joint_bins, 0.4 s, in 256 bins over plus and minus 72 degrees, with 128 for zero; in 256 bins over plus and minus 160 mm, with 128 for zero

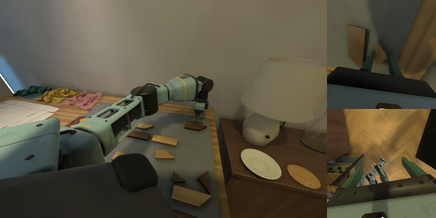R joints 146 96 -92 139 -73 109 -100, 286 -401 148, 1 -1 -100, -57 -82 0, 110. L joints 115 39 -83 49 84 -92 139, 652 419 32, 0 1 -100, 77 64 0, 38. Torso joints 382. Base. Head 55 32. Camera 175 73 446, 49 69 -53, 82 -57 0

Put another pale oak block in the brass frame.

128 128 128 128 128 128 128 255 135 134 125 140 132 122 134 64 128 128 128 128 128 128
